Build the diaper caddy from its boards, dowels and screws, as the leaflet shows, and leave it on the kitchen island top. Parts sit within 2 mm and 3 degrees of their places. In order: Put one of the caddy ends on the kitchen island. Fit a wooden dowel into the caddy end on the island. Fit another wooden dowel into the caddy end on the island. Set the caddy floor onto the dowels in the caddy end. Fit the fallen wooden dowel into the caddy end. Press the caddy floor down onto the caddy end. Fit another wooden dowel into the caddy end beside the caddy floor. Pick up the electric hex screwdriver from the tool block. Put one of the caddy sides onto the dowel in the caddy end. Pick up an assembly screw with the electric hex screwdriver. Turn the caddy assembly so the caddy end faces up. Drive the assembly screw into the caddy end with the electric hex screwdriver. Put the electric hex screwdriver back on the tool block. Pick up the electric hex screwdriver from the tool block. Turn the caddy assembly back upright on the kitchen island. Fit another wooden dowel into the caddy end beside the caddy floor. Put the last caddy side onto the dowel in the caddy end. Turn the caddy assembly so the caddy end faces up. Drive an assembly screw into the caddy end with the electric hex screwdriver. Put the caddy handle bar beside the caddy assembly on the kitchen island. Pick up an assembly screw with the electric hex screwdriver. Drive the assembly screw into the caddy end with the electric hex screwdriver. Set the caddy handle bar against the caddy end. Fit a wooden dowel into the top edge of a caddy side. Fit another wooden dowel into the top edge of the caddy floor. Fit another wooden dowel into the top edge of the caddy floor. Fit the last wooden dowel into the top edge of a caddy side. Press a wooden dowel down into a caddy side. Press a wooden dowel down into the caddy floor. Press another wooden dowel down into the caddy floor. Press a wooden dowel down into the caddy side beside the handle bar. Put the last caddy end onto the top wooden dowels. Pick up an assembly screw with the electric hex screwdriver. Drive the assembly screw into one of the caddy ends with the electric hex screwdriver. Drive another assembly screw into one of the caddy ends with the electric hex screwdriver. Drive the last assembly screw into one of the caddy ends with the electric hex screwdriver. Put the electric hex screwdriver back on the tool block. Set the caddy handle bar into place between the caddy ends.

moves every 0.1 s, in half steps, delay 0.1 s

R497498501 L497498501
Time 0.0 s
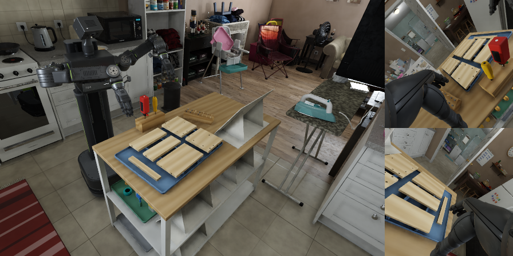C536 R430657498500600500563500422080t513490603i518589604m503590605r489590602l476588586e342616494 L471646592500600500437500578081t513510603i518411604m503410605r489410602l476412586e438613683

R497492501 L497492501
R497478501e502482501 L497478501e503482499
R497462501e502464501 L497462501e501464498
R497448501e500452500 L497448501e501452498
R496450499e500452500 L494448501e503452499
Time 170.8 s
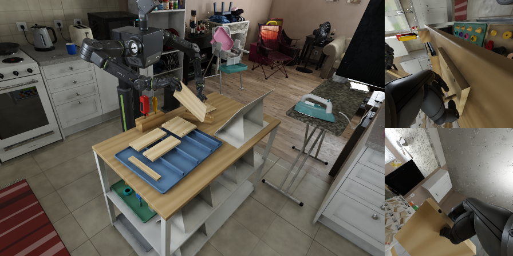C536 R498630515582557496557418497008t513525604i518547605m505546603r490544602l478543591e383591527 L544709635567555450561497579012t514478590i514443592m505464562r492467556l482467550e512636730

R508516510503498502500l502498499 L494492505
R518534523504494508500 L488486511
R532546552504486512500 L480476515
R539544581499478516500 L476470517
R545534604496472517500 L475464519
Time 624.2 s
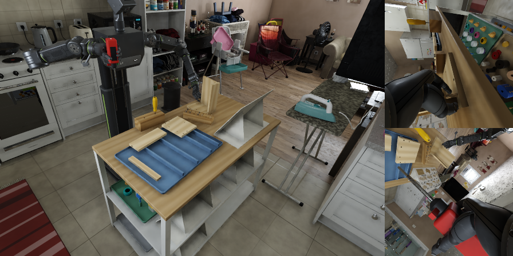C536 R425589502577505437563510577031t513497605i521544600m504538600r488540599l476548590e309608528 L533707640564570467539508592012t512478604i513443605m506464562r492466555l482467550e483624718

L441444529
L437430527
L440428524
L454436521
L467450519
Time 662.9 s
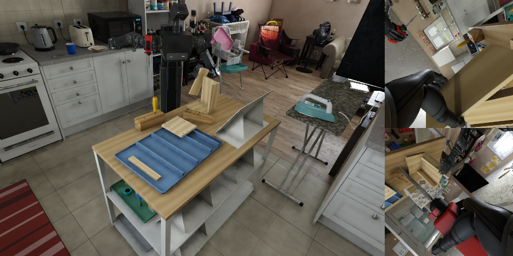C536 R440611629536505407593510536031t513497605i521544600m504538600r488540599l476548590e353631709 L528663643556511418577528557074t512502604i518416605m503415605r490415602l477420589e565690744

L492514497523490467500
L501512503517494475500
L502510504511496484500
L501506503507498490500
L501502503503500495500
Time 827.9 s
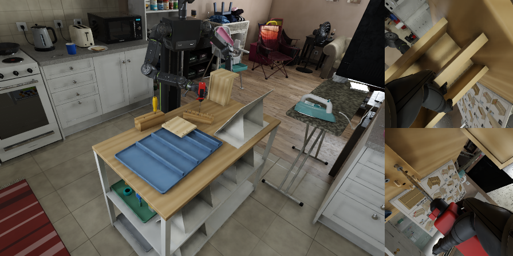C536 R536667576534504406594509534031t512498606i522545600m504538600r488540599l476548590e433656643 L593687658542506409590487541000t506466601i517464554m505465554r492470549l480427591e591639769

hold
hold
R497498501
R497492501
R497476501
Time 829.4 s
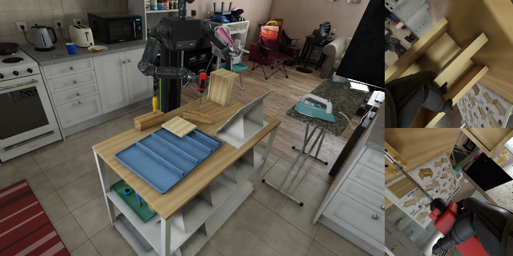C536 R535650575534503406594509534031t512498606i522545600m504538600r488540599l476548590e429647634 L593687658542506409590487541000t506466601i517464554m505465554r492470549l480427591e591639769

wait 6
R515490513501496498500
R534478528502490497500
R557464551502482497500
R570452568503476499500
R572444582502472501500
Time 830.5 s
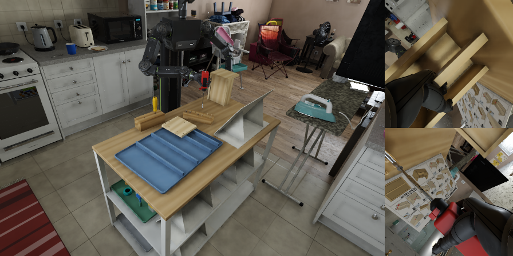C536 R542647581540503408591507540031t512498606i522545600m504538600r488540599l476548590e433646631 L593687658542506409590487541000t506466601i517464554m505465554r492470549l480427591e591639769

R568436588499472502500
R559432590498472503500 L499502502501500498500
R555426589497470505500
R551420589498470506500
R549418587498470506500 Li501501499m499501499r499497500l500496499
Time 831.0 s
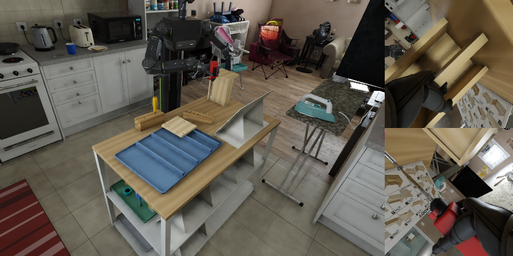C536 R557633599557503418581509557030t512498606i522545600m504538600r488540599l476548590e441637623 L593687658542506409590487541000t506466601i517464554m505465554r492470549l480427591e592639769

R546416588499470504500 Lr498495500
R545416590499468504500 Lr498494501
R545418590501468503500 Li501501498r498495499l500498499
R547422593501468503500 Li500501497r499496497
R549428595502466501500 L497502501m501500500r501498495l500501500
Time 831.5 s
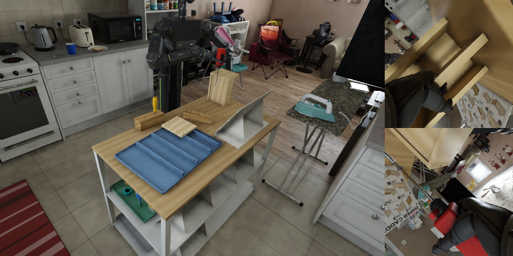C536 R568616618574504432567512574030t512498606i522545600m504538600r488540599l476548590e451624615 L593687658542506409590487541000t506466601i518465554m504466554r490466552l479423590e591639769

R552434597503466499500
R555444599504464498500
R559454601505466496500 Li499500500r501504497l501503501
R561468605506464495500 Li498499500m499500500r501505496l501506502
R561480608506466495500 Lr501506495l501507502
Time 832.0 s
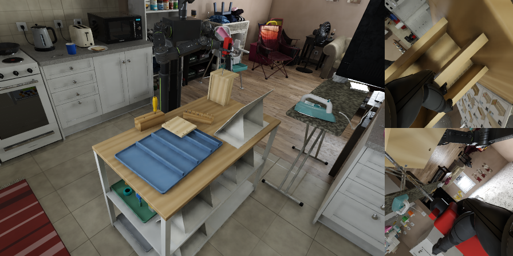C536 R581604639588505452547510588030t512498606i522545600m504538600r488540599l476548590e466614614 L593687658542506409590487541000t506466601i518465554m505466554r492468551l480425591e592639769

R556496612505466496500 Lr501503494l501507502
R551506613502466497500 Li499501498r500499494l501503501
R537508601501470498500 L497502501501500498500i501501497m500499500r499496496l500498500
R526508586498474499500
R512504564497482501500
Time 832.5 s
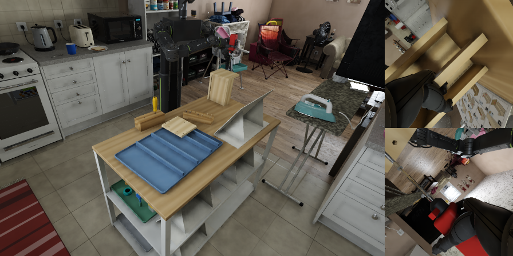C536 R593604663597503474525507596030t512498606i522545600m504538600r488540599l476548590e481610618 L593687658542507409590487541000t506466601i517464554m504466554r492471549l480430593e592639769

R504502547496486502500
R499500526
hold
hold
hold
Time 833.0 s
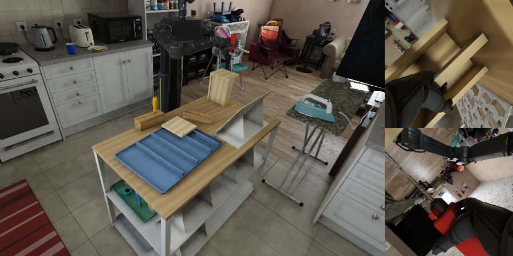C536 R595605671598503482518509598030t512498606i522545600m504538600r488540599l476548590e484607619 L593687658542507409590487541000t506466601i517464554m504466554r492471549l480428592e592639769

hold
hold
hold
R494496501
hold
hold
R496498499
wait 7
R496506502
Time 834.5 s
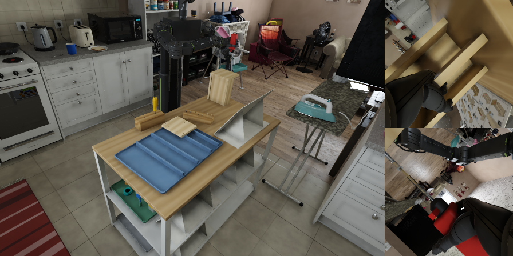C536 R594605670598503482518509598030t512498606i522545600m504538600r488540599l476548590e483607619 L593687658542507409590487541000t506466601i517464554m504466554r492471549l480428592e592639769

R498514503
R498520503499500502500
R499518502
R497514501
R497510501
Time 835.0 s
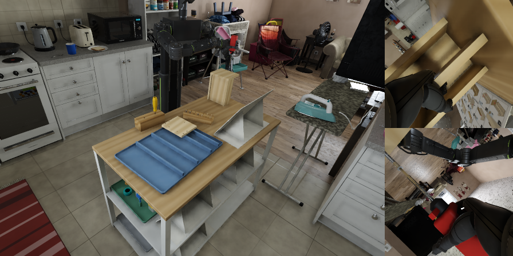C536 R595609671598504482518509598030t512498606i522545600m504538600r488540599l476548590e484610619 L593687658542507409590487541000t506466601i517464554m504466554r492471549l480428592e592639769

R496510499
R496508499
R496508502
R496506502
hold
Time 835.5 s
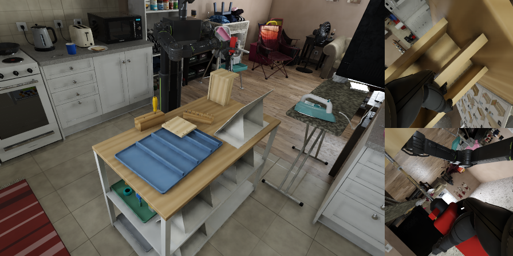C536 R594611671598504482518509598030t512498606i522545600m504538600r488540599l476548590e483612620 L593687658542507409590487541000t506466601i517464554m504466554r492471549l480428592e592639769

hold
hold
R497504501
R497508501
R497512501
R496510499
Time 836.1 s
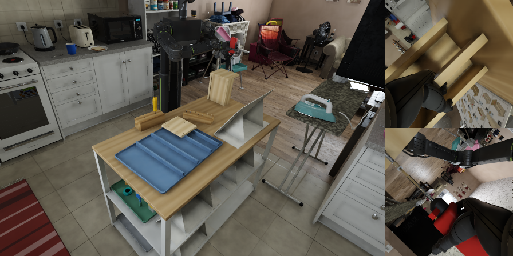C536 R595612671598504482518509598030t512498606i522545600m504538600r488540599l476548590e483613620 L593687658542507409590487541000t506466601i517464554m504466554r492471549l480428592e592639769

R496508499
R496506499
hold
hold
hold
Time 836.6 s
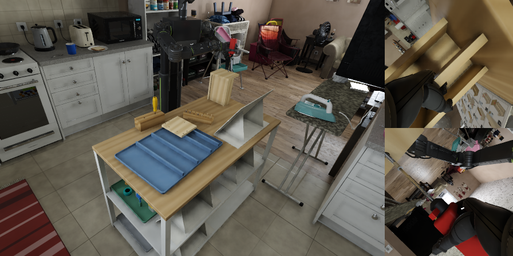C536 R594613671598504482518509598030t512498606i522545600m504538600r488540599l476548590e483613620 L593687658542507409590487541000t506466601i517464554m504466554r492471549l480428592e592639769

hold
hold
hold
hold
hold
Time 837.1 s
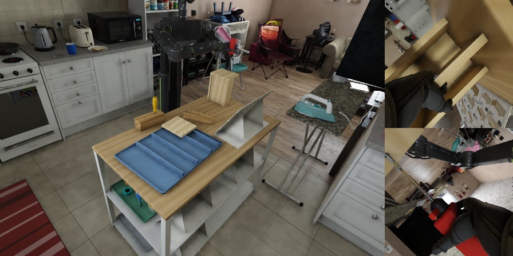C536 R594613671598504482518509598030t512498606i522545600m504538600r488540599l476548590e483613620 L593687658542507409590487541000t506466601i517464554m504466554r492471549l480428592e592639769

hold
hold
hold
hold
hold
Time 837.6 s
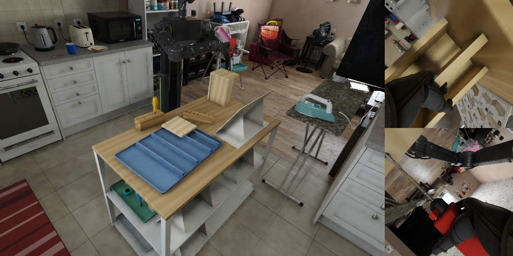C536 R594613671598504482518509598030t512498606i522545600m504538600r488540599l476548590e483613620 L593687658542507409590487541000t506466601i517464554m504466554r492471549l480428592e592639769

hold
hold
hold
hold
hold
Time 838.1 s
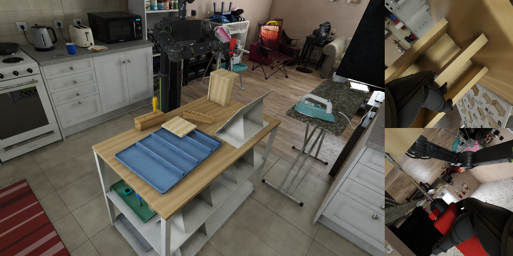C536 R594613671598504482518509598030t512498606i522545600m504538600r488540599l476548590e483613620 L593687658542507409590487541000t506466601i517464554m504466554r492471549l480428592e592639769

hold
hold
hold
hold
hold
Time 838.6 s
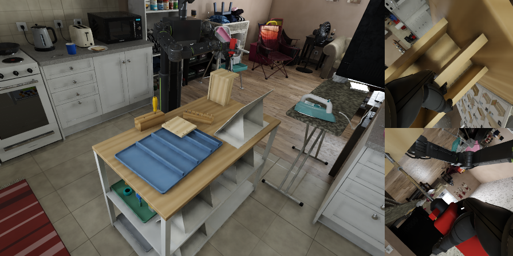C536 R594613671598504482518509598030t512498606i522545600m504538600r488540599l476548590e483613620 L593687658542507409590487541000t506466601i517464554m504466554r492471549l480428592e592639769

hold
hold
hold
hold
hold
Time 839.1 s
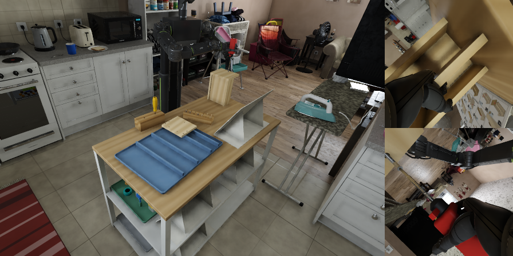C536 R594614671598504482518509598030t512498606i522545600m504538600r488540599l476548590e483613620 L593687658542507409590487541000t506466601i517464554m504466554r492471549l480428592e592639769

hold
hold
hold
hold
hold
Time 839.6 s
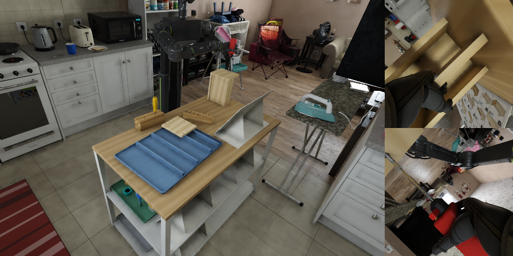C536 R594613671598504482518509598030t512498606i522545600m504538600r488540599l476548590e483613620 L593687658542507409590487541000t506466601i517464554m504466554r492471549l480428592e592639769

hold
hold
hold
hold
hold
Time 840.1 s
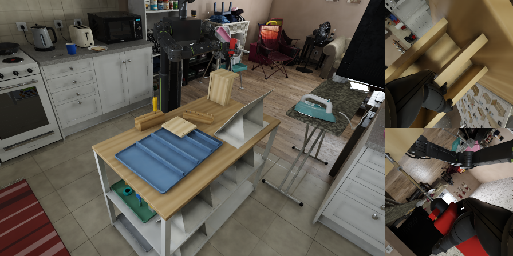C536 R594613671598504482518509598030t512498606i522545600m504538600r488540599l476548590e483613620 L593687658542507409590487541000t506466601i517464554m504466554r492471549l480428592e592639769

hold
hold
hold
hold
hold
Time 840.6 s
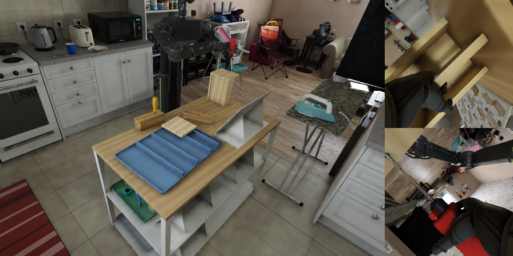C536 R594613671598504482518509598030t512498606i522545600m504538600r488540599l476548590e483613620 L593687658542507409590487541000t506466601i517464554m504466554r492471549l480428592e592639769

hold
hold
hold
hold
hold
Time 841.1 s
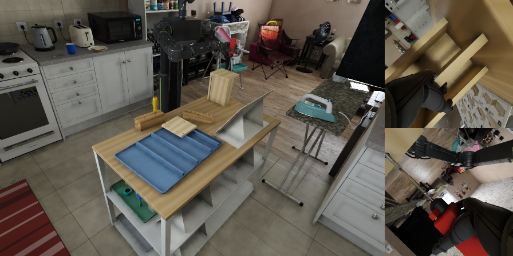C536 R594613671598504482518509598030t512498606i522545600m504538600r488540599l476548590e483613620 L593687658542507409590487541000t506466601i517464554m504466554r492471549l480428592e592639769

hold
hold
hold
hold
hold
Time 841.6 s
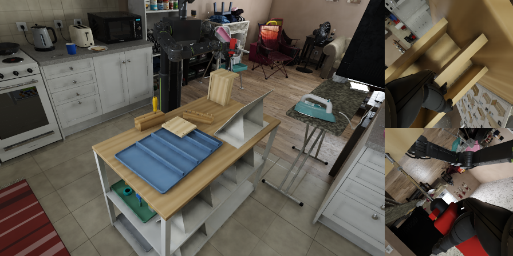C536 R594613671598504482518509598030t512498606i522545600m504538600r488540599l476548590e483613620 L593687658542507409590487541000t506466601i517464554m504466554r492471549l480428592e592639769

hold
hold
hold
hold
hold
